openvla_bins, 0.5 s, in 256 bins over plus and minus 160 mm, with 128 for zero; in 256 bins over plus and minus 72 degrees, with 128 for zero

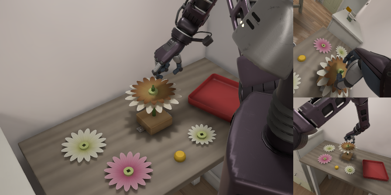R 64 -63 1016, 5 77 64, -90 31 -30, 22, tips 13 16 91, 14 63 92, 5 37 62, -8 34 55, -18 32 50. Base. Camera 819, -4 -77 -64

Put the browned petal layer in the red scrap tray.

98 154 168 127 121 123 68 128 128 128 128 128 128 128 128 128 128 128 128 128 128 128 128 128 128
